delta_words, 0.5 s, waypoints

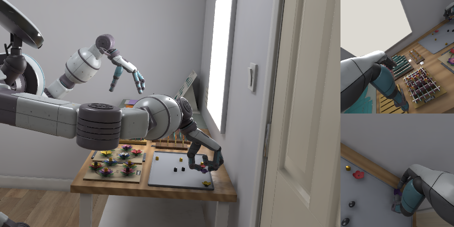R 161 499 1567, 0 100 0, 100 0 -1, 12, tips 24 34 133, 26 79 135, 8 54 88. L -199 296 2175, 0 100 0, -100 0 2, 119, tips 21 14 152, 30 -130 154, 6 -130 154. Camera 538, 1 18 98, 100 -7 0

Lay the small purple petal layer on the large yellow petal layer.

R left 84 up 17 away 47 ccw 9 close 2t500501500i500498499m500500500 L right 0
